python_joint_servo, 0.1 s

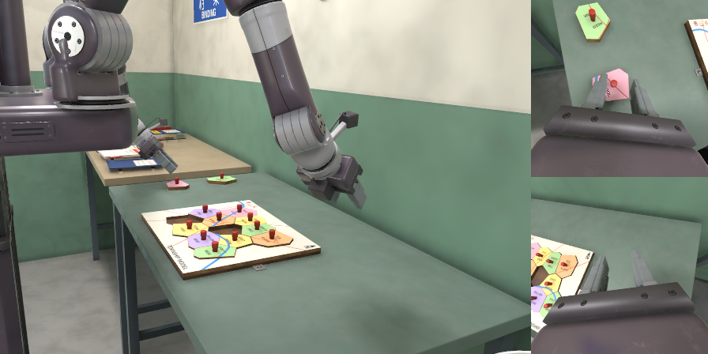R joints 45 25 63 71 92 46 28, 470 -365 192, 70 33 -64, 43 -90 0, 42. L joints 64 48 71 34 65 50 41, 373 476 72, 62 -30 -72, -38 -92 6, 42. Torso joints 839. Base. Camera -36 -1005 431, 45 86 -25, 89 -46 2
right.servo_j([0.778, 0.443, 1.097, 1.239, 1.602, 0.810, 0.481])
right.gripper.move(0.042)
left.servo_j([1.114, 0.844, 1.231, 0.596, 1.132, 0.870, 0.716])
left.gripper.move(0.042)
torso.move(0.839)
base.move(0.000, 0.000, 0.000)

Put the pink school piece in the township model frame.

right.servo_j([0.777, 0.444, 1.097, 1.238, 1.602, 0.809, 0.481])
left.servo_j([1.161, 0.897, 1.223, 0.550, 1.153, 0.921, 0.631])
